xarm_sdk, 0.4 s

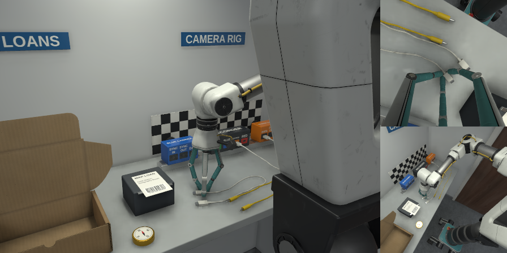R 480 -87 13, 1 2 -100, 0 100 2, 11, tips 0 -9 199, 17 9 201, -7 1 200. Base. Camera -178 280 481, 85 -41 -33, -43 -90 1
arm.set_servo_cartesian([480.2, -87.3, 13.3, 179.0, 0.4, 179.9])
arm.set_gripper_position(53)
arm.move_thumb(0.0, -8.9, 199.3)
arm.move_index(16.8, 9.0, 201.0)
arm.move_middle(-7.4, 1.4, 200.4)
base.move(0.0, 0.0, 0.0)

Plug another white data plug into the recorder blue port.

arm.set_servo_cartesian([480.4, -87.5, 12.6, 179.0, 0.4, 179.9])
arm.set_gripper_position(0)
arm.move_thumb(0.0, -8.7, 199.3)
arm.move_index(2.0, 5.0, 194.9)
arm.move_middle(6.5, 1.7, 195.5)
